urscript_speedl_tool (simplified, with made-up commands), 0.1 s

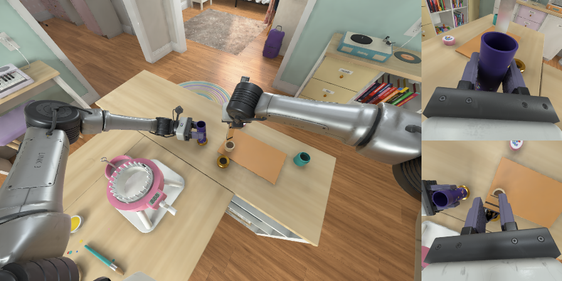R 84 404 341, 1 89 46, 100 1 -3, 24. L -40 519 366, 99 5 -12, -12 0 -99, 39. Camera 620, 0 85 52, 100 0 0

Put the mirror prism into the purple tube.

right: speedl(in_tool([0.082, -0.148, -0.129, 0.08, -0.02, -0.14]), a=5)
right: rq_move(200)
left: speedl(in_tool([-0.031, 0.043, 0.030, -0.26, -0.01, 0.02]), a=5)
left: rq_move(163)
